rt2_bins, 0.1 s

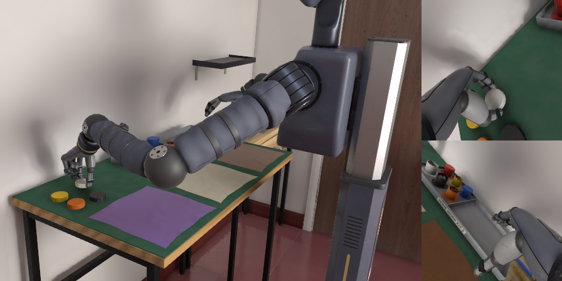R 496 -283 122, 27 12 -96, 87 41 29, 96, tips 15 -12 123, 21 106 124, 4 106 125, -13 107 122, -28 104 102. L 633 330 31, 0 0 -100, -98 21 0, 37, tips 15 -20 124, 24 -72 125, 7 -72 125, -10 -41 57, -22 -41 52. Base. Camera -226 1129 541, 45 -84 -31, -87 -49 5

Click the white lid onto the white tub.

0 128 128 128 128 128 128 0 128 128 128 128 128 128 128 128 128 128 128 128 128 128 128 127 124 136 128 128 128 195 128 128 128 128 128 128 128 128 128 128 128 128 128 127 127 128 128 128
